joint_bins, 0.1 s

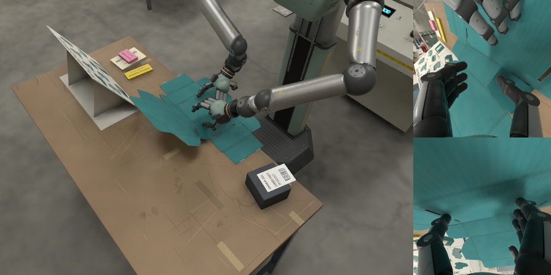R joints 81 5 -126 102 -64 -57 112, 514 -36 25, 66 -3 -75, 16 98 10, 120, tips 0 -70 144, 23 69 147, 0 68 147, -23 68 147. L joints 68 42 -99 89 -19 7 46, 605 45 77, 29 -72 -63, 4 67 -74, 54, tips 0 36 145, 23 -36 147, 0 -36 147, -23 -36 147. Torso joints 794. Base. Camera 1143 722 1053, -39 -47 -79, -78 63 1

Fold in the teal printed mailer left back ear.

128 128 128 128 128 128 128 212 128 128 128 128 128 128 128 128 128 128 128 128 130 134 125 129 128 141 114 113 128 128 128 128 128 128 128 128 128 128 128 128 128 128 128 128
